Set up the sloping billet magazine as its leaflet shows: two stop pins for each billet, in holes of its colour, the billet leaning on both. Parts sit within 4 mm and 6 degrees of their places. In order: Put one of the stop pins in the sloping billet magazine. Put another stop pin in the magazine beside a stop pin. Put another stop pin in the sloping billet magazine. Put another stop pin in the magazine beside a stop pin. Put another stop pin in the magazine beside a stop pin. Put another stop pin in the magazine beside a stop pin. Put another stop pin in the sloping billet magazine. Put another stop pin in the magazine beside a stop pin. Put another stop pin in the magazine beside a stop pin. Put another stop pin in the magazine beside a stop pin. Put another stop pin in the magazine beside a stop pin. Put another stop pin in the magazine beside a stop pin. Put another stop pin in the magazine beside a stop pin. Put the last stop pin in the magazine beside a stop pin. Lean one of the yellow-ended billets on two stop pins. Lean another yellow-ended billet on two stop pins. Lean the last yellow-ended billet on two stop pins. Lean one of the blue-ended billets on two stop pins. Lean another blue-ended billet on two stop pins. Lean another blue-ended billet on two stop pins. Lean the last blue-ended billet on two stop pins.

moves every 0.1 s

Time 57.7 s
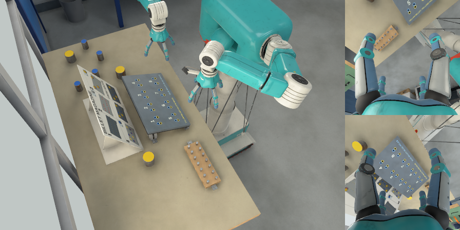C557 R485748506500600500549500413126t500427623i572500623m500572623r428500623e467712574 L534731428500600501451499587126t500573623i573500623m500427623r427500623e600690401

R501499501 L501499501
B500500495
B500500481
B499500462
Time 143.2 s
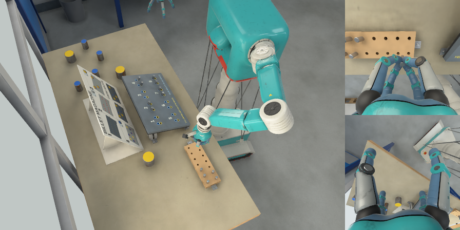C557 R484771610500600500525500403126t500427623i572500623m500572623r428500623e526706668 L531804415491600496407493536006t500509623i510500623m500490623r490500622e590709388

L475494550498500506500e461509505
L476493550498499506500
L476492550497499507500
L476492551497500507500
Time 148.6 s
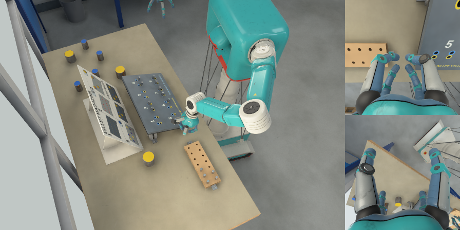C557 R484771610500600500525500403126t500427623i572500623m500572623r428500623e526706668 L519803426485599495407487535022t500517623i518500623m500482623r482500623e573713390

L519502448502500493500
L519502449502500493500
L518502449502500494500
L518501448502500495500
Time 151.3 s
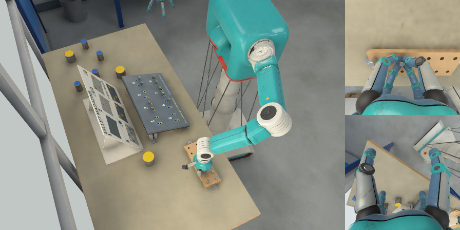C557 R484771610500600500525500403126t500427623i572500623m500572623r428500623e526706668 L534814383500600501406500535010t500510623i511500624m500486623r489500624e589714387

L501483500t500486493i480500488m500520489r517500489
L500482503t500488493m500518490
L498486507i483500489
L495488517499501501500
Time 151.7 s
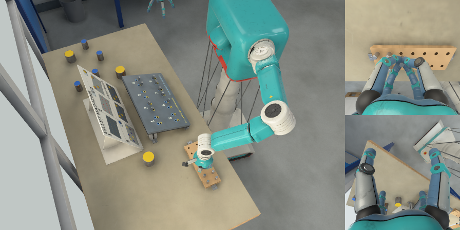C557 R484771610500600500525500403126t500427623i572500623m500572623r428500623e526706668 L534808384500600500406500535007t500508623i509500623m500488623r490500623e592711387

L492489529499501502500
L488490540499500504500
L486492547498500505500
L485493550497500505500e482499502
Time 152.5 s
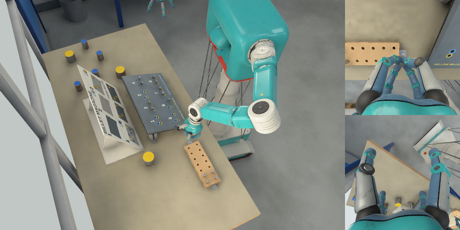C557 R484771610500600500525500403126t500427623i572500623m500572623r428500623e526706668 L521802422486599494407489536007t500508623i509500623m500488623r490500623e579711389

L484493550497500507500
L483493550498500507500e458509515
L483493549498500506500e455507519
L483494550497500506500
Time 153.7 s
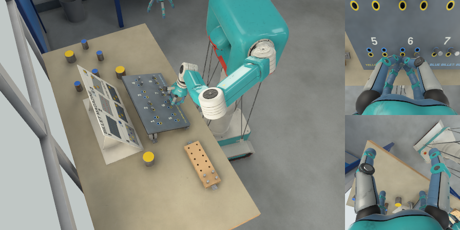C557 R484771610500600500525500403126t500427623i572500623m500572623r428500623e526706668 L503801467469594487410475537006t500508623i509500623m500488623r490500623e539722410

hold
hold
hold
hold
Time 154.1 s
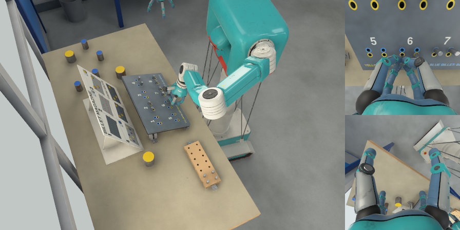C557 R484771610500600500525500403126t500427623i572500623m500572623r428500623e526706668 L503801467469594487411475537006t500508623i509500623m500488623r490500623e539723410

L500500500499499500500i484499490r516499490
L499501500i484499490r516499490
L498503499i484499490r516499490
L498504499t500490494i484499490r516499490
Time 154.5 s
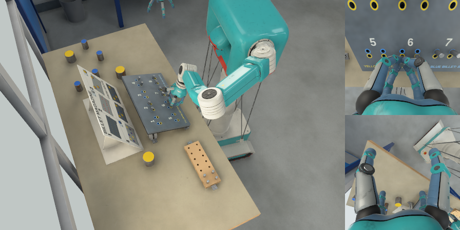C557 R484771610500600500525500403126t500427623i572500623m500572623r428500623e526706668 L502803467469594485410476537007t500508623i509500623m500488623r490500623e538723411

L499505499i484499491r516499490
L499504500i484499491r516499490
L499502500i484499490r516499490
Li483498490r516499490
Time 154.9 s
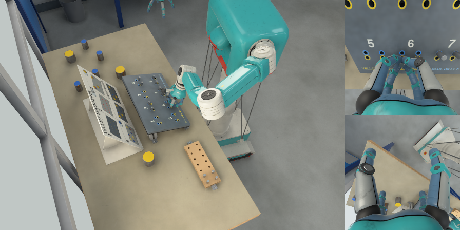C557 R484771610500600500525500403126t500427623i572500623m500572623r428500623e526706668 L501805467469594486410476537007t500508623i509500623m500488623r490500622e538725411

Li483498490r516498490
Li484498490r516498490
Li484498490r516498490
L500501500i484498490r516498490
L499503499i484498490r516498490
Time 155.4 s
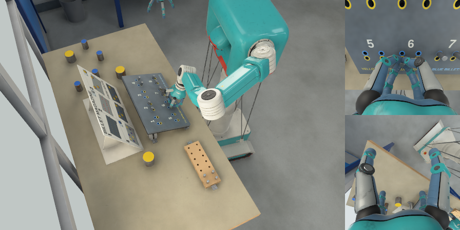C557 R484771610500600500525500403126t500427623i572500623m500572623r428500623e526706668 L501805467469594486410476537007t500508623i509500623m500488623r490500622e538725411

L499503499i484498490r516498490
L500502500t500492496i487499493m500514493r512499493
L501500500t500497499i496500498m500505498r504500498
Lt500501500i501500500m500499500r499500500
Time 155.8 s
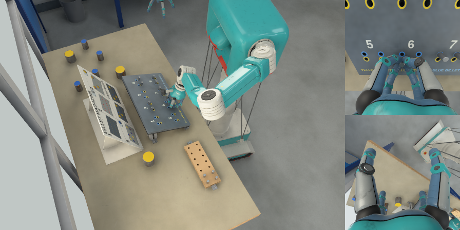C557 R484771610500600500525500403126t500427623i572500623m500572623r428500623e526706668 L501806467469594486410476537008t500509623i510500623m500487623r489500623e538726411

Lt500502500i502500500m500498500r498500500
Lt500503500i503500500m500497500r497500500
Lt500504500i504500500m500496500r496500500
Lt500507500i506500500m500494500r494500500
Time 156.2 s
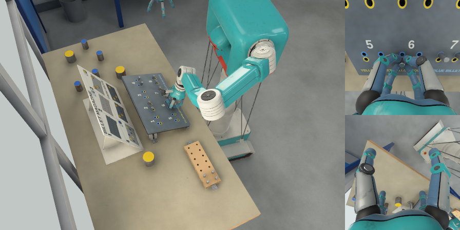C557 R484771610500600500525500403126t500427623i572500623m500572623r428500623e526706668 L501806466469594486410476537015t500513623i514500623m500484623r486500623e538726411

Lm500497500r496500500
L502495501m500499500
L504488502m500501500
L506485499
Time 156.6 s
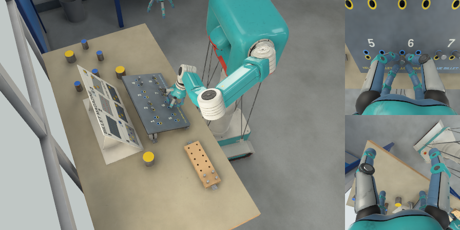C557 R484771610500600500525500403126t500427623i572500623m500572623r428500623e526706668 L502803467469594486410476537022t500517623i518500623m500482623r483500623e538725411

L508487494
L512492484501500499500
L516497472501500498500
L520502461501500496500e534489472
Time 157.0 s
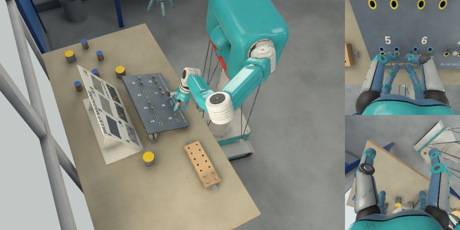C557 R484771610500600500525500403126t500427623i572500623m500572623r428500623e526706668 L508801458471595487410477537022t500517623i518500623m500482623r483500623e545721404

L523504454502500495500e541489472
L524505452502500495500e546488472
L524505451502500495500
L524505451503500494500
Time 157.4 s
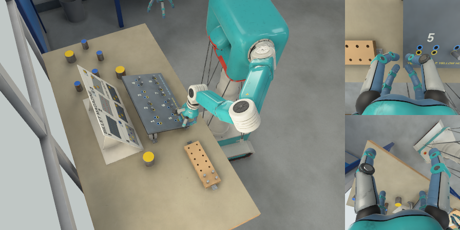C557 R484771610500600500525500403126t500427623i572500623m500572623r428500623e526706668 L518803437478597490408483536022t500517623i518500623m500482623r483500623e565716393

L524504451503500494500
L525503450503500494500
L525502451503500493500
L525501452503500493500
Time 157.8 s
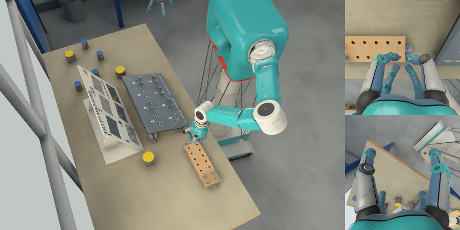C557 R484771610500600500525500403126t500427623i572500623m500572623r428500623e526706668 L529805415488599495407490535022t500517623i518500623m500482623r483500623e585711388

L525500452503500494500
L525500451502501494500
L525499451502501495500
L523499454502500495500
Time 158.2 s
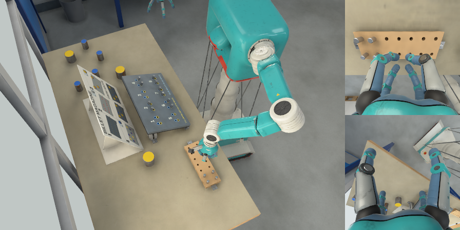C557 R484771610500600500525500403126t500427623i572500623m500572623r428500623e526706668 L541806394495600499406496535022t500517623i518500623m500482623r483500623e599708388

L521500458502500496500
L517502467501500497500
L511505478
L507505488500500499500
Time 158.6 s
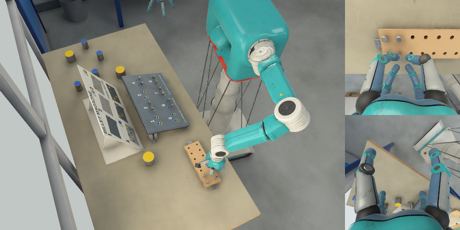C557 R484771610500600500525500403126t500427623i572500623m500572623r428500623e526706668 L547808381499600500406499534022t500517623i518500623m500482623r483500623e603707388

L503504495
L501502498
L501501499
hold
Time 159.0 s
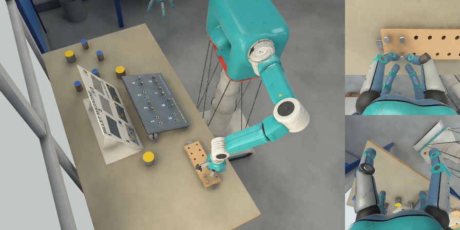C557 R484771610500600500525500403126t500427623i572500623m500572623r428500623e526706668 L548809380499600501406499534022t500517623i518500623m500482623r483500623e602708388

hold
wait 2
L501505500500501500500e495499500
L501510500t500495500i495500500m500504500r503500500
L500511500r504500500
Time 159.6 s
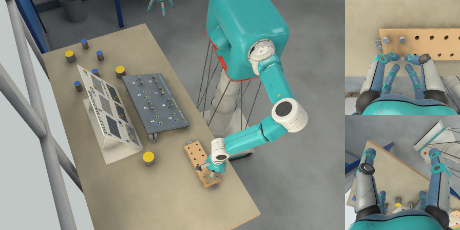C557 R484771610500600500525500403126t500427623i572500623m500572623r428500623e526706668 L548811380499600500406499535020t500516623i517500623m500483623r483500623e600708388

L501510500t500494500i494500500m500505500r504500500
L500506500t500495500i494500500m500505500r504500500
Lt500495500i494500500m500505500r504500500
Lt500498500i494500500m500505500r504500501
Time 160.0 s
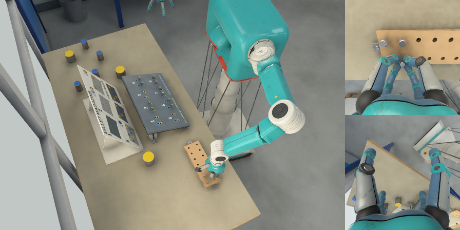C557 R484771610500600500525500403126t500427623i572500623m500572623r428500623e526706668 L548814380500600500406499535009t500510624i511500624m500488624r487500623e599710387

Lt500500499i499500499m500500499r505500500
L501497501t500492496i489500494m500510495r509500495
L501491501t500486492i481500488m500519489r517500489
L500483500t500484491i477500485m500522486r520500486
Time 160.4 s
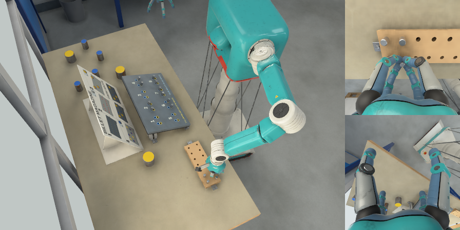C557 R484771610500600500525500403126t500427623i572500623m500572623r428500623e526706668 L548813380500600500406499535007t500509623i509500624m500489623r489500623e600709388

L499483502t500488493i482500488m500518489r516500489
L497486505500500501500i482500489r516500490
L488487513
L480488523499500502500
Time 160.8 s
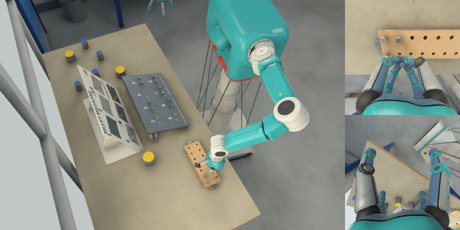C557 R484771610500600500525500403126t500427623i572500623m500572623r428500623e526706668 L545807383498600500406498535006t500508623i509500623m500489623r489500623e602707388

L473490532498500504500
L468491537498500505500
L466492539498500505500
L465492540497500506500
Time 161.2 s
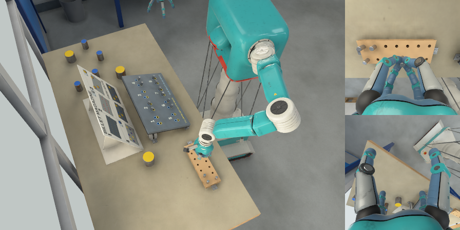C557 R484771610500600500525500403126t500427623i572500623m500572623r428500623e526706668 L531803398492600497407493536006t500508623i509500623m500489623r489500623e594708388

L465490539497500506500e469502502
L466489539497500506500e466501504
L466489539497500507500e465502506
L466488540497500507500e464503508
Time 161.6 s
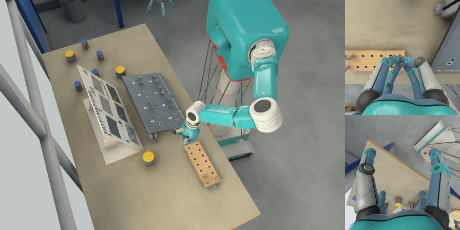C557 R484771610500600500525500403126t500427623i572500623m500572623r428500623e526706668 L516799415483598493408487536006t500508623i509500623m500489623r489500623e579709389

L466487539497500507500e462503511
L467486539498500506500
L467486540498500506500
L468487539498500506500
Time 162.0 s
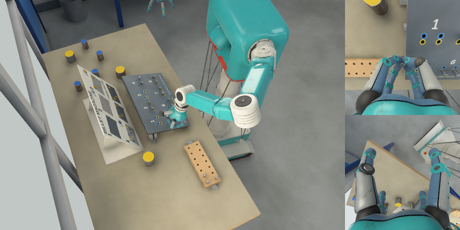C557 R484771610500600500525500403126t500427623i572500623m500572623r428500623e526706668 L500794432474596489409480537006t500508623i509500623m500489623r489500623e562710395

L470490535498499505500
L474493530498500504500
L482497521e478501515
L489501512500500501500e486502510
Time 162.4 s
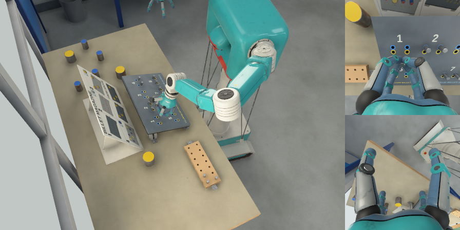C557 R484771611500600500525500403126t500427623i572500623m500572623r428500623e526706668 L488791445469594486410476537006t500508623i509500623m500489623r489500623e549712402

L494502505e493502505
L498502502
L500501501
L500500500
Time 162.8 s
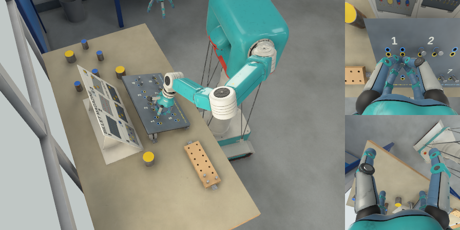C557 R484771610500600500525500403126t500427623i572500623m500572623r428500623e526706668 L486792446469594486410476537006t500508623i509500623m500489623r489500623e547712404

hold
Li483499489r517499489
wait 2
L500499500
L499500500
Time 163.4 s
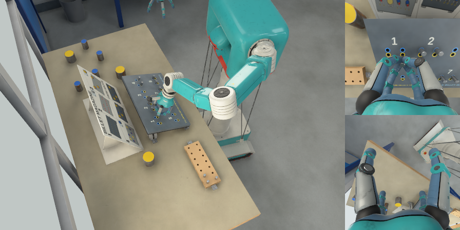C557 R484771610500600500525500403126t500427623i572500623m500572623r428500623e526706668 L486793446469594486410476537006t500508623i509500623m500489623r489500622e547713404

L498502499
L498504499
L499505499t500489494i483499490m499518489r517499490
L499505499
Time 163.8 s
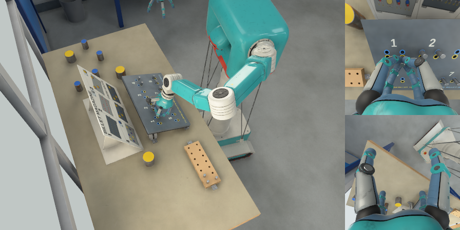C557 R484771610500600500525500403126t500427623i572500623m500572623r428500623e526706668 L485795446469594486410476537006t500508623i509500623m500489623r489500622e546714404

hold
hold
hold
L500501500
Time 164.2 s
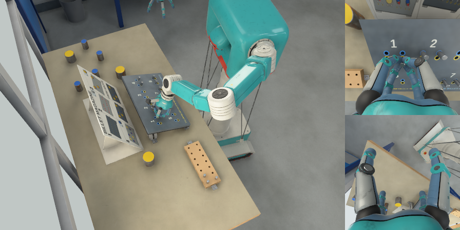C557 R484771610500600500525500403126t500427623i572500623m500572623r428500623e526706668 L485796446469594486411476537006t500509623i509500623m500489623r489500623e546715404

L499503500
L499503500
L500502500t500491495i487499492m499514492r513499492
L501500500t500497499i495500498m500505498r505500498
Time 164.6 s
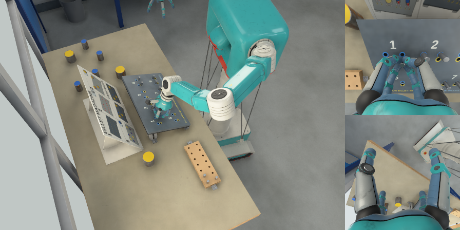C557 R484771610500600500525500403126t500427623i572500623m500572623r428500623e526706668 L484797446469594486411475537007t500509623i509500623m500489623r489500623e545716405

Lt500501500i501500500m500499500r499500500
L501499500t500502500i502500500m500498500r498500500
Lt500503500i503500500m500497500r497500500
Lt500504500i504500500m500496500r496500500
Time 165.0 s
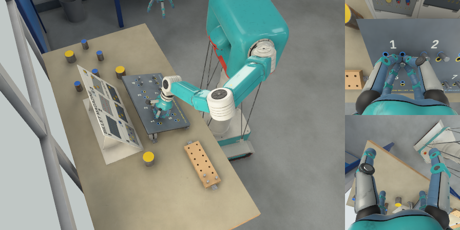C557 R484771610500600500525500403126t500427623i572500623m500572623r428500623e526706668 L484797446469594486410476537012t500512624i512500624m500486623r486500623e545716405

Lt500507500i507500500m500494500r494500500
Lm500497500r497500500
L502495501
L504489501
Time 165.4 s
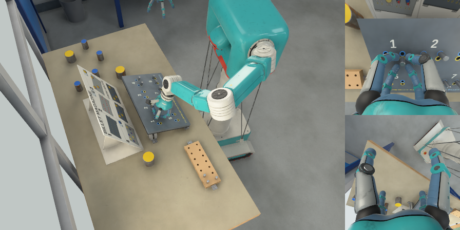C557 R484771610500600500525500403126t500427623i572500623m500572623r428500623e526706668 L485796446469594486411476537022t500518624i518500624m500482623r483500623e545715405

L506485499
L509488495
L514493487501499499500
L520500474501499498500
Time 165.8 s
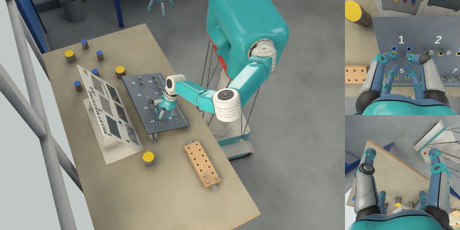C557 R484771611500600500525500403126t500427623i572500623m500572623r428500623e526706668 L490793442470594487410476536023t500518624i518500624m500482623r483500623e550712401

L525506465502500496500
L529510459502501495500e536496480
L531512456502500494500e536494483
L531511455503500493500
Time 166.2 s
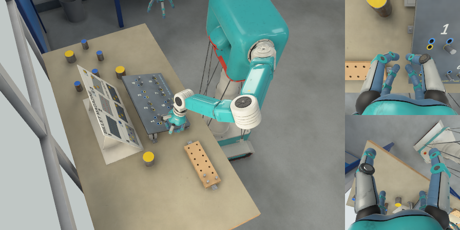C557 R484771610500600500525500403126t500427623i572500623m500572623r428500623e526706668 L503798423477597490408482536023t500518624i518500624m500482623r483500623e565711393

L531510455503500493500
L532510455503500493500
L532509456503500493500
L532507456503500493500
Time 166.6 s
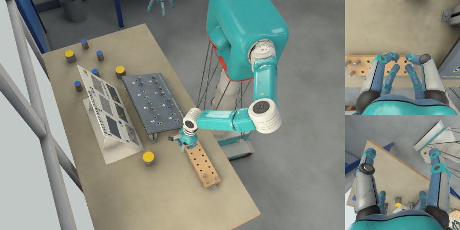C557 R484771610500600500525500403126t500427623i572500623m500572623r428500623e526706668 L517802404487599495407490535023t500518624i518500624m500482623r483500623e580710389

L533506455503500493500
L533505455503500493500
L531504457503500494500
L529505459502500495500
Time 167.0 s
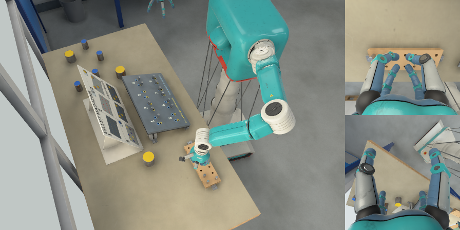C557 R484771610500600500525500403126t500427623i572500623m500572623r428500623e526706668 L531805385497600499406497535023t500518624i518500624m500482623r483500623e592710388

L523506467502501496500
L515506478e502499500
L509506487500500499500
L504504494
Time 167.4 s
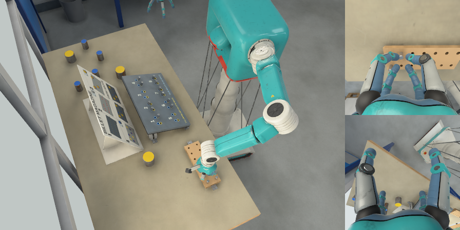C557 R484771610500600500525500403126t500427623i572500623m500572623r428500623e526706668 L537808376500600501406499535023t500518624i518500624m500482623r483500623e594710387

L502503498
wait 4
L501499500
hold
hold
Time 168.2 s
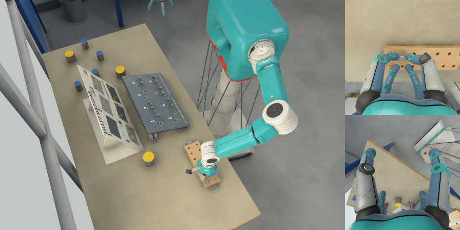C557 R484771610500600500525500403126t500427623i572500623m500572623r428500623e526706668 L538809375500600501406499535023t500518624i518500624m500482623r483500623e594710387

L501504500
L501510500t500495500i494500500m500505500r504500501
L500512500t500494500
L500510500t500494500i493500500m500506500r505500500
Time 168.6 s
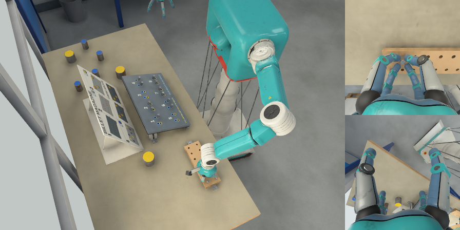C557 R484771610500600500525500403126t500427623i572500623m500572623r428500623e526706668 L538813375500600501406499535014t500513624i514500624m500486624r485500624e592712387

L501505500t500494499i493500499m500506499r507500499
Lt500494499i493500499m500506499r507500499
Lt500499500i497500500m500501500r504500500
Lt500494496i489500494m500510495r509500495
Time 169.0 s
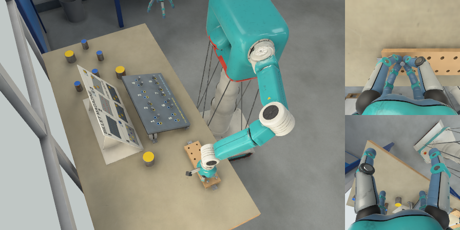C557 R484771611500600500525500403126t500427623i572500623m500572623r428500623e526706668 L538814375500600500406499535009t500511624i511500625m500488624r489500624e591713387

L500498500t500487492i481500487m500519488r518500488
L500491500t500483489i475500482m500525483r524500483
L500483500
L499482502i477500484
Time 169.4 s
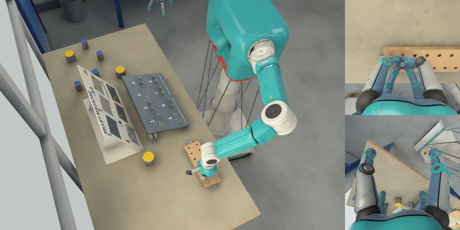C557 R484771610500600500525500403126t500427623i572500623m500572623r428500623e526706668 L538810375499600500406499535006t500509622i509500623m500489623r489500623e593711387

L497486506500500501500
L490489515499500502500t500485491
L482490525499500503500
L476491534498500504500
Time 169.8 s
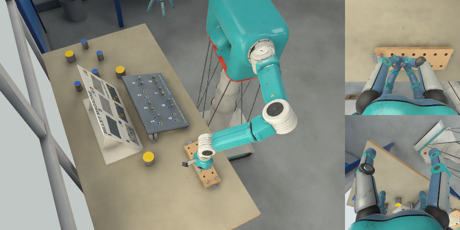C557 R484771610500600500525500403126t500427623i572500623m500572623r428500623e526706668 L532805383496600499406497535006t500509622i509500623m500489623r489500623e593709387

L471491539497500505500
L469491541497500506500
L469490542497500507500
L470488542497500507500e476498504
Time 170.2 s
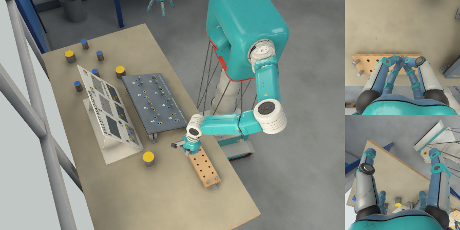C557 R484771610500600500525500403126t500427623i572500623m500572623r428500623e526706668 L518802401487599494407490535006t500509622i509500623m500489623r489500623e585710388

L470487542497500508500e472498506
L470486542497500508500
L471484542497500507500
L472484542497500507500
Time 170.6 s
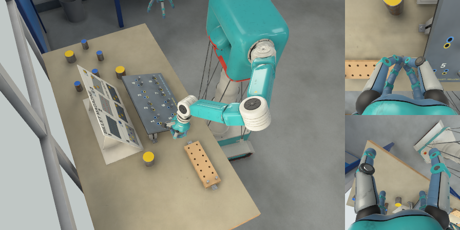C557 R484771610500600500525500403126t500427623i572500623m500572623r428500623e526706668 L504796420476597490409481536006t500509622i509500623m500489623r489500623e572709391

L472484542497500507500r524499483
L475487539498500506500e467500515
L479490533498500504500
L484496523499500503500
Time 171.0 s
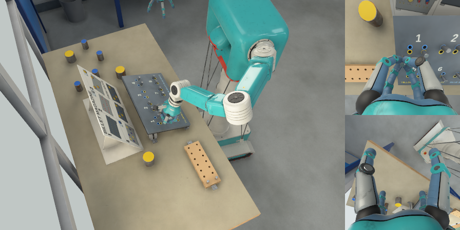C557 R484771611500600500525500403126t500427623i572500623m500572623r428500623e526706668 L493791435469594486410476537006t500509622i509500623m500489623r490500623e558710397

L490501513
L495502506
L498501502
L500501502
